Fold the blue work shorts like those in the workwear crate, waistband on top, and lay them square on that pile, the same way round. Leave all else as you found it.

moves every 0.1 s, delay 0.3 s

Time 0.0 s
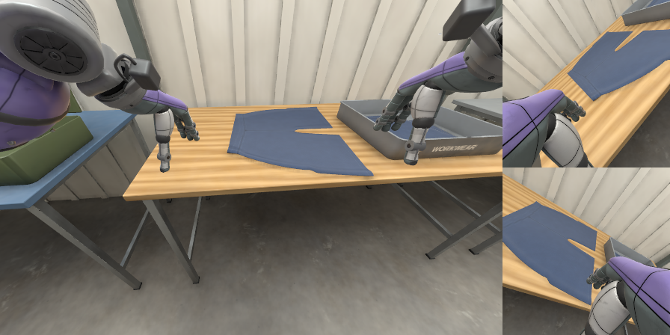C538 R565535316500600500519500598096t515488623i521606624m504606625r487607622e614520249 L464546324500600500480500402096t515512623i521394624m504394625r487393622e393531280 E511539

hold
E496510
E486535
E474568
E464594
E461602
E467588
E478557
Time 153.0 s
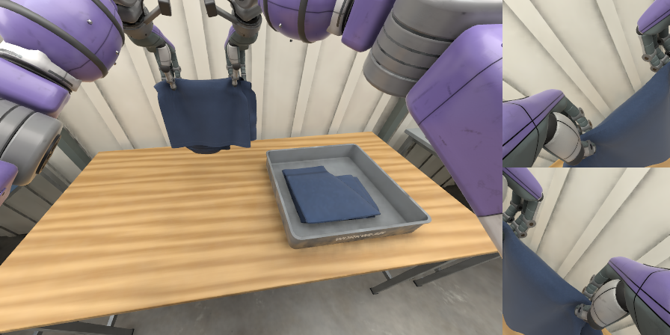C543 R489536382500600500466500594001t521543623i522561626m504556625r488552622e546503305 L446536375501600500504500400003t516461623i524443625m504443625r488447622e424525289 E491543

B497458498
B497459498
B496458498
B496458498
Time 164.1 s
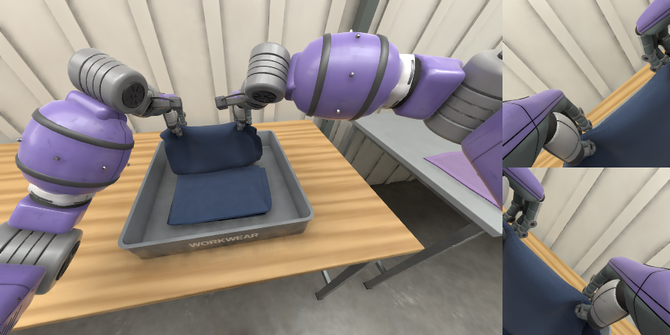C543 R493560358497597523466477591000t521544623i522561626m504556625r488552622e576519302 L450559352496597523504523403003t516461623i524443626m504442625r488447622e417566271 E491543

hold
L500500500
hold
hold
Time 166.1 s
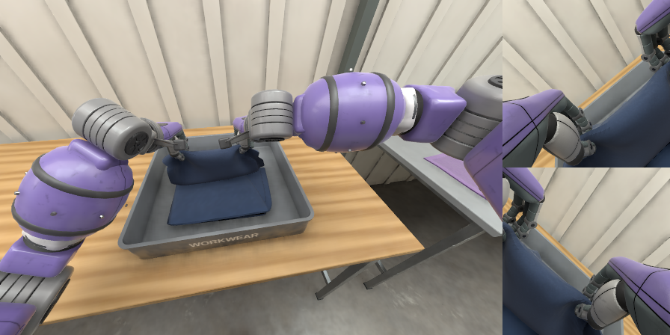C543 R495572346497597524466476591000t521544623i522561626m504556625r488552622e580525301 L452572339496597524504524403003t516461623i524443626m504442625r488447622e413576260 E491543

R503515483 L502515484
R503515484 L503515484
R502515484 L502515484
R502514486 L502514485
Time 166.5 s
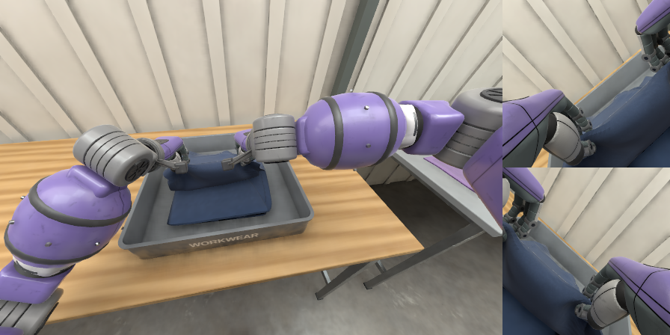C543 R496578339496597524466476591000t521544623i522561626m504556625r488552622e582529300 L453578333496597525504525403003t516461623i524443626m504442625r488447622e411580254 E491543

R501508491 L501508491
R501503496500500500500 L501503496
hold
hold
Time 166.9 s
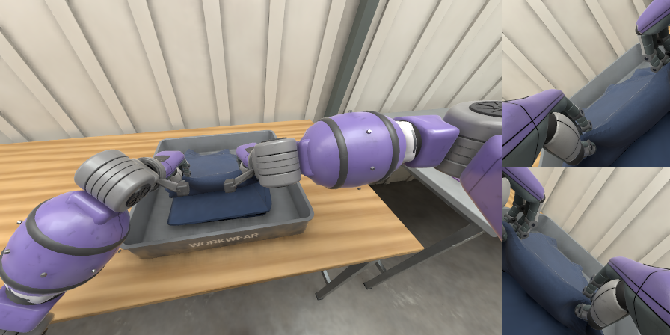C543 R497584333496597524466476591000t521544623i522561626m504556625r488552622e583532300 L454584326496597525504525403003t516461623i524443626m504442625r488447622e410584247 E491543

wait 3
R501506494 L501505494
R502511488501501500500 L502510488
R502514485 L502513485
R501512485e499507500 L502512485
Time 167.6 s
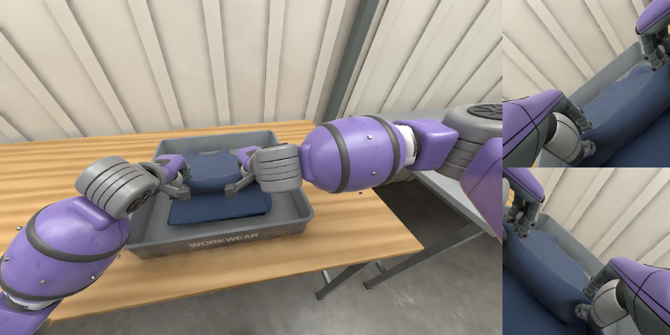C543 R497585332496597524466476591000t521544623i522561626m504556625r488552622e583533300 L454585325496597524504524403003t516461623i524443626m504442625r488447622e410584246 E491543

R502511486e500504500 L502511486
R502510487 L502509487
R502509488499500500500 L502508488
R501507489 L502507489
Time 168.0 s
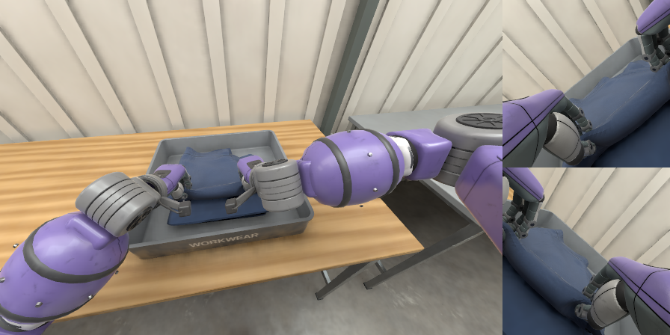C543 R498590327496597525466475591000t521544623i522561626m504557625r488552622e583536300 L455590320496597524504525403003t516461623i524443626m504442625r488447622e409586240 E491543

R502506490 L502507489
R502506491 L501506491
R501504494
L500502498
